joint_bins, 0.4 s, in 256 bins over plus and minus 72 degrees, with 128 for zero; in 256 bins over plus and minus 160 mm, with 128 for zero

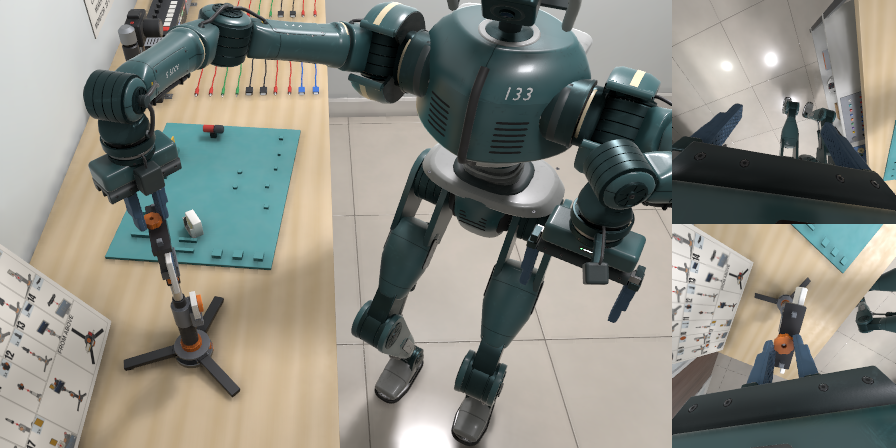R joints 113 35 -102 53 -76 102 123, 580 -320 361, 1 0 -100, -97 26 0, 26. L joints 129 57 -107 112 -65 98 -127, 387 253 353, 0 0 -100, 0 -100 0, 110. Torso joints 374. Base. Camera 1003 269 1025, -59 -37 -71, -53 85 0

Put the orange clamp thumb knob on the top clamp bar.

129 128 127 129 129 127 178 96 128 128 128 128 128 128 128 255 128 128 128 128
